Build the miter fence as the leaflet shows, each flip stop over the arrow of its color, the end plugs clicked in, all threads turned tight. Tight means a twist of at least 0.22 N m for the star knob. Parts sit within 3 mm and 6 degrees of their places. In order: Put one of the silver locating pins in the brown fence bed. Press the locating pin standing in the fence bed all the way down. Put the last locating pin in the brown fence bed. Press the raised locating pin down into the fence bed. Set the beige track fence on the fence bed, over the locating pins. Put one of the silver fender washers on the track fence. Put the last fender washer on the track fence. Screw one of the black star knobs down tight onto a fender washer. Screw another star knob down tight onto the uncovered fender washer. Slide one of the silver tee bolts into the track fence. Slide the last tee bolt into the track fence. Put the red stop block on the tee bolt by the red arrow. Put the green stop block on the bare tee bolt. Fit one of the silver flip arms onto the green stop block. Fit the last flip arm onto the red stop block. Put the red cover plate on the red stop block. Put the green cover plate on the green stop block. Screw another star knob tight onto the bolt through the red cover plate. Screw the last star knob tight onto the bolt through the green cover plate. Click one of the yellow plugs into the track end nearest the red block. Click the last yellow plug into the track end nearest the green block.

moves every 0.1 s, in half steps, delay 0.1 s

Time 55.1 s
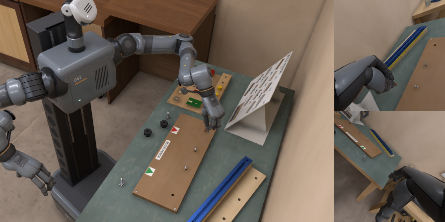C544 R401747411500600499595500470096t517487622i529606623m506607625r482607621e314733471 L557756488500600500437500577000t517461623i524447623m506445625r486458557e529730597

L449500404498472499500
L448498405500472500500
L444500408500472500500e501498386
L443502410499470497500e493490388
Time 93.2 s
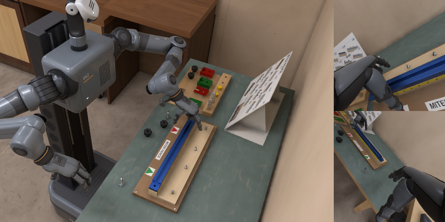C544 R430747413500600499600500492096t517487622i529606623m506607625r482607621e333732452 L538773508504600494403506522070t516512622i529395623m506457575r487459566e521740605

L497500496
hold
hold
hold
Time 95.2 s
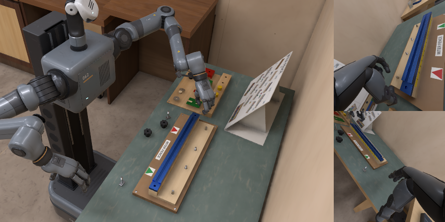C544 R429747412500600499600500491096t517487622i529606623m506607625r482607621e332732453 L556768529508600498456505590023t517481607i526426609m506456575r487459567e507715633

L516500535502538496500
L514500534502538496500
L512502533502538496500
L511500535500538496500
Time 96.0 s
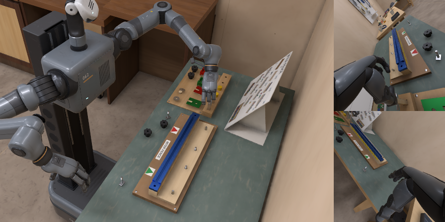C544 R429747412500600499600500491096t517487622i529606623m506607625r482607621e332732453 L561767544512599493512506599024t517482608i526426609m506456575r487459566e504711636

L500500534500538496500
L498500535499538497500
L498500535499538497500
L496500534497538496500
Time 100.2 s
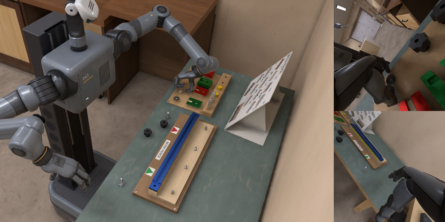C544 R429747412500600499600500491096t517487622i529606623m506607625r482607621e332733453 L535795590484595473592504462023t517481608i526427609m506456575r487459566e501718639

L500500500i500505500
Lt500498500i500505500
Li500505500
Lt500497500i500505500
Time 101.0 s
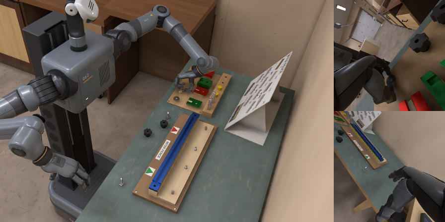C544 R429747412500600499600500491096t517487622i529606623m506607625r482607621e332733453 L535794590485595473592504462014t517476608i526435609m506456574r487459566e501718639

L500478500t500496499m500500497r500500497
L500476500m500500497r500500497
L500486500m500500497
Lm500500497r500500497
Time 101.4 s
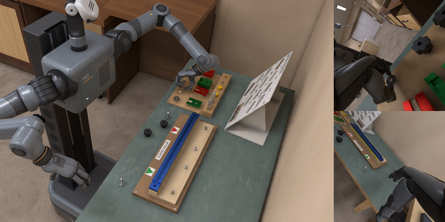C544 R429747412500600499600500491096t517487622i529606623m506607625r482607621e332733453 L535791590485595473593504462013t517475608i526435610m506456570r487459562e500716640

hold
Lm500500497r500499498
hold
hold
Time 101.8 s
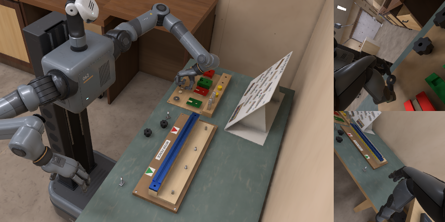C544 R429747412500600499600500491096t517487622i529606623m506607625r482607621e332733453 L535791590484595473592504462013t517475608i526435610m506456567r487459559e500716640

L502472496502498501500
L503442490502494501500
L504424471503482499500
L503422450505472498500
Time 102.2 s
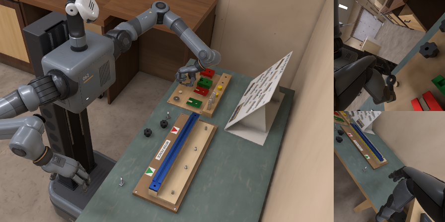C544 R429747413500600499600500491096t517487622i529606623m506607625r482607621e332733453 L535782588485595473594505466013t517475608i526435610m506456566r487458559e500713640

L506434436508468497500
L508454428507464499500
L508470423507462499500
L509478421509464500500
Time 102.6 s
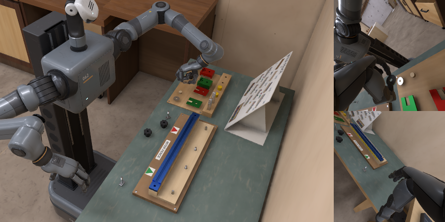C544 R429747412500600499600500491096t517487622i529606623m506607625r482607621e332733453 L537770573494597475600504492013t517475608i526435610m506456566r487458559e502712638

L509486417509464500500
L511492413509462500500
L510496411509462500500
L511498404509464500500
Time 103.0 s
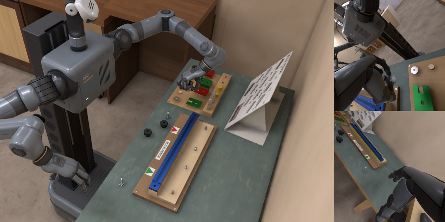C544 R429747412500600499600500491096t517487622i529606623m506607625r482607621e332733453 L539767555499598482598505520013t517475608i526435610m506456566r487458559e509719632

L512498398510464503500
L514500395510464503500e539526437
L514500390510464503500e539522428
L513500387509468505500e537516424
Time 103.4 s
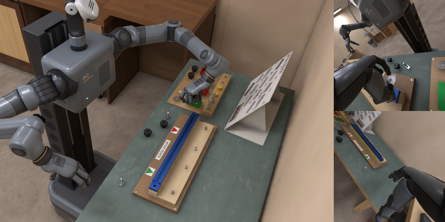C544 R429747412500600499600500491096t517487622i529606623m506607625r482607621e332732453 L542767533500599489589505545013t517475608i526435610m506456566r487458559e517726620

L513502387511470506500
L515502388511474506500
L516506387509476505500
L516516391508480506500
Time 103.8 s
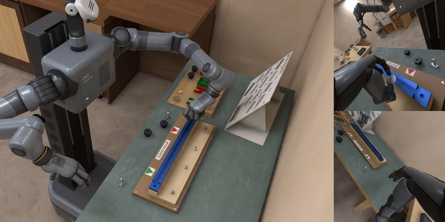C544 R429747412500600499600500491096t517487622i529606623m506607625r482607621e332733453 L545767508496600497577505564013t517475608i526435610m506456566r487458559e525729600

L514534399506484505500
L513552410506486505500
L510566438
L506568467502496501500e492516464
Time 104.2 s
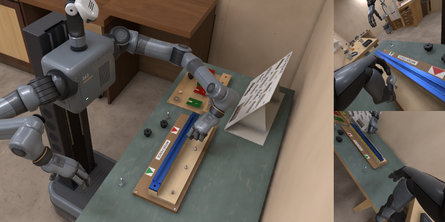C544 R429747412500600499600500491096t517487622i529606623m506607625r482607621e332733453 L548776488490600502569505572013t517475608i526435610m506456566r487458559e526732578

L503552490e494516486
L502530501e496512498
L501516503
hold
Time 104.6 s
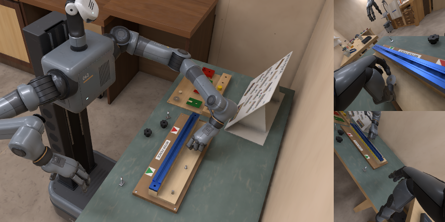C544 R429747413500600499600500491096t517487622i529606623m506607625r482607621e332733453 L548785485490599502568505573013t517475608i526435610m506456566r487458559e525736572

hold
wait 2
L500502500
L501504498
L501508498
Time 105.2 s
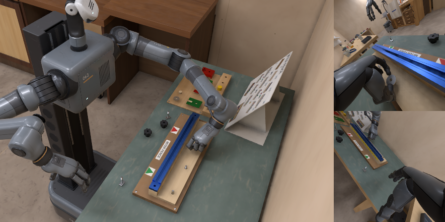C544 R429747412500600499600500491096t517487622i529606623m506607625r482607621e332733453 L548786485491600502568505573013t517475608i526435610m506456566r487458559e525736572

L500508500
L499508502
L500508500
L500506500
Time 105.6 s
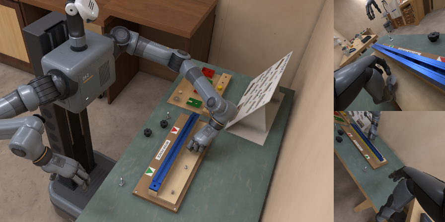C544 R429747412500600499600500491096t517487622i529606623m506607625r482607621e332733453 L549788485491600502568505573013t517475608i526435610m506456566r487458559e525737572

hold
hold
hold
L500504500
L500508500
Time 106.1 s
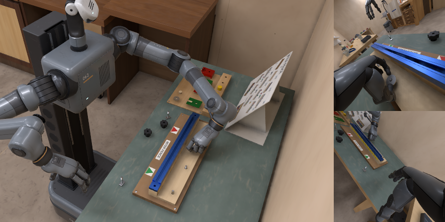C544 R429747412500600499600500491096t517487622i529606623m506607625r482607621e332733453 L549789485491600502568505573013t517475608i526435610m506456566r487458559e525737572

L500512500
L500512500
Lt502497499m500499499r500499499
hold
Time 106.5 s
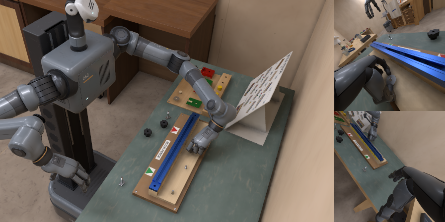C544 R429747412500600499600500491096t517487622i529606623m506607625r482607621e332733453 L549791485491600503568505573013t517475608i526435610m506456566r487458559e524738571

hold
L500500500502500501500t500498499i500503498
Lt499500500i500500501m500501501r500501501
L500500500500500500500t499501500i500499500
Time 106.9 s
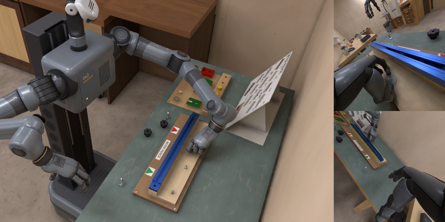C544 R429747412500600499600500491096t517487622i529606623m506607625r482607621e332733453 L549791485490599503568504573014t518475608i526435610m506455565r486457558e524738571

Lt499502500i500498500
Lt500503500i500497500
Lt500504500i501494500m500500501r500500501
Lt500502499i500495499m500500505r500501504
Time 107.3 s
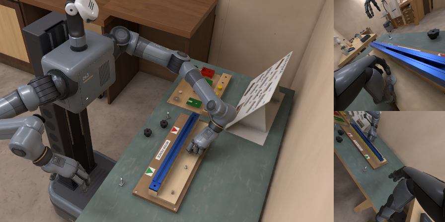C544 R429747412500600499600500491096t517487622i529606623m506607625r482607621e332733453 L549791485490599503568504573016t517477608i526433610m506456566r487458559e524738571

Li500497499m500500506r500501505
Lm500500506r500501505
Lm500500505r500500504
Lr500500503
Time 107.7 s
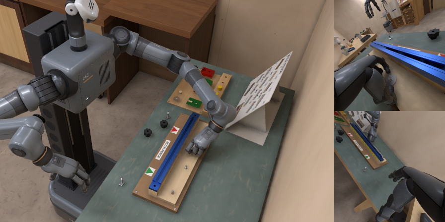C544 R429747412500600499600500491096t517487622i529606623m506607625r482607621e332733453 L549791485490599503568504573020t517479607i526428609m506456571r487459564e524738571

hold
hold
L500474500t500503500i500497500
L498446504
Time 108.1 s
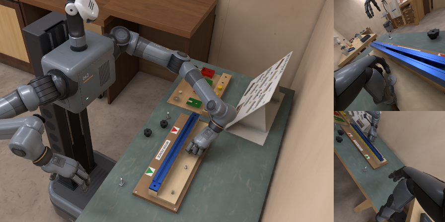C544 R429747412500600499600500491096t517487622i529606623m506607625r482607621e332733453 L549791485490599503568504573020t517479607i526428609m506456575r487459567e524738571

L489424517500504500500
L476416533500510500500e510468541
L461426554499516497500e510472559
L449448573499520497500e504484574
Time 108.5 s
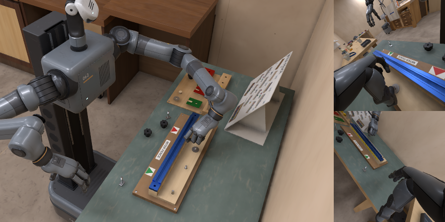C544 R429747412500600499600500491096t517487622i529606623m506607625r482607621e332733453 L545774490491600503572504570025t517482607i526425609m506456575r487459567e526733576

L443470585501524498500e497490584
L443484592501526498500
L449492595498526499500
L452498597498528499500
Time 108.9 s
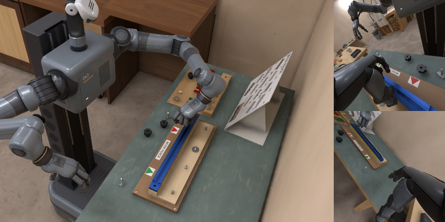C544 R429747412500600499600500491096t517487622i529606623m506607625r482607621e332733453 L533768508495600503583502556025t517482607i527425609m506456575r487459567e526730594

L461502601500528500500
L471502604500528500500
L479500606498528499500e466472579
L488502606498528499500e463464571
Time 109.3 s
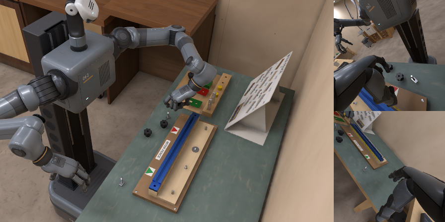C544 R429747412500600499600500491096t517487622i529606623m506607625r482607621e332733453 L525767530498600503593501537025t517482607i527425609m506456575r487459567e521728612

L497506606500528500500e461464567
L506512607500526500500e459464562
L512522603498524499500e455464556
L513534597498524499500e459462544
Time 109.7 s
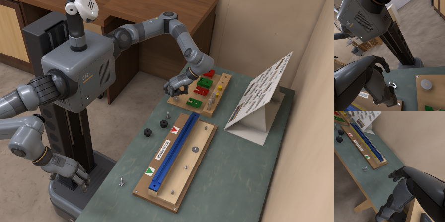C544 R429747412500600499600500491096t517487622i529606623m506607625r482607621e332733453 L525769553500600502598500518025t517482607i527425609m506456575r487459567e512720628

L513554583500522500500e467478533
L512568565500516500500
L508568538500510500500
L503558515
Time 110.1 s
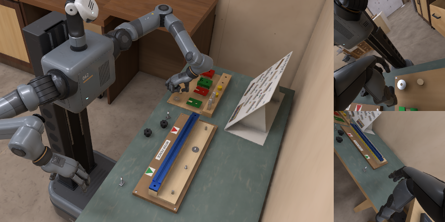C544 R429747413500600499600500491096t517487622i529606623m506607625r482607621e332733453 L527781569501600501600499504025t517482607i527425609m506456575r487459567e505715636

L500532504
L500510500
hold
hold
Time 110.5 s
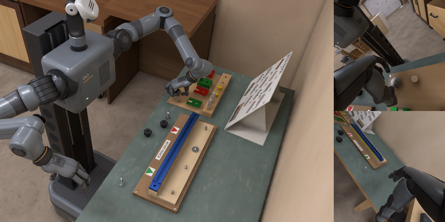C544 R429747412500600499600500491096t517487622i529606623m506607625r482607621e332733453 L528787570501600501600499503025t517482607i527425609m506456575r487459567e505717636

hold
L500514500
L498528499
L498534499497500501500
L499532497
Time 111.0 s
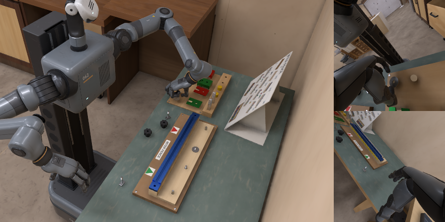C544 R429747412500600499600500491096t517487622i529606623m506607625r482607621e332733453 L527790570501600501600499503025t517482607i527425609m506456575r487459567e505719635

L501518498
L500506500
hold
hold
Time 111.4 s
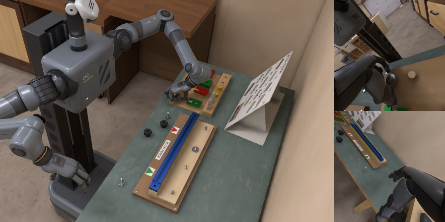C544 R429747412500600499600500491096t517487622i529606623m506607625r482607621e332733453 L527794570501600500600499503025t517482607i527425609m506456575r487459567e505722635

Lt501497500i500503500
Lt500495500i499505500
hold
Li500505500
Lt500498500i499505500
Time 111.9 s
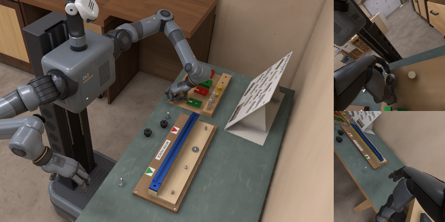C544 R429747412500600499600500491096t517487622i529606623m506607625r482607621e332733453 L527794570501600500600499503019t517478607i526430609m506456575r487459567e505721635

Li499505500
Lt500498500i499505500
Lt500497500i499505500
Lt500499500i500501499
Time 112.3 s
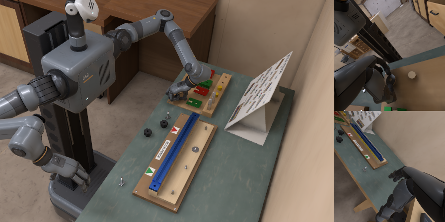C544 R429747412500600499600500491096t517487622i529606623m506607625r482607621e332733453 L527794570501600500600499503014t517476608i526435609m506456575r487459567e505721635

Lt501497499i500503498m500500498r500500498
L500498500m500500497r500500497
L500486500t501496499i500505499
L500474500m500500497r500500497
